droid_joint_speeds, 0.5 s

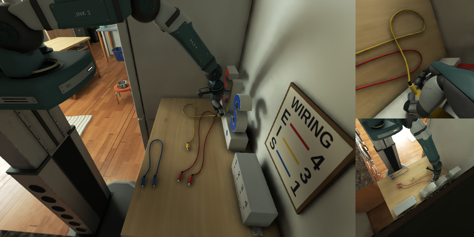R joints -21 77 63 22 -82, 677 205 37, 37 -50 -78, -2 84 -54, 13, tips 18 27 107, 17 67 108, 7 43 71. Torso joints 869. Base. Camera 503 -454 541, -5 78 -62, 100 5 -3

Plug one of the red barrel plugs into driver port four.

[-0.05, -0.22, 0.34, -0.16, 0.11, 0.87, 0.000, 0.000, 0.000, 0.000, -0.003, 0.000, -0.002, 0.001, 0.004, 0.000, 0.000, 0.000, 0.000]
